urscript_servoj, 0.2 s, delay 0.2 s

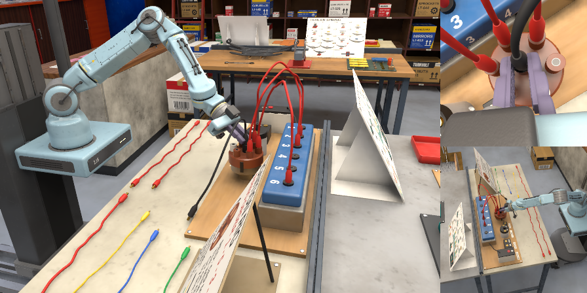R joints -35 54 -52 103 -19 -17 71, 723 -50 141, 76 -35 -55, -42 -91 0, 14. Torso joints 438. Base. Camera 943 -998 575, -27 86 -43, 96 29 -3
servoj([-0.6149, 0.9451, -0.9053, 1.7934, -0.3271, -0.2986, 1.2444])
rq_move(206)
set_torso([0.438])
set_base([0.000, 0.000, 0.0000])

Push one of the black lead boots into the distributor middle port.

servoj([-0.5957, 0.9111, -0.8717, 1.7872, -0.3671, -0.2559, 1.2295])
rq_move(255)
set_torso([0.437])
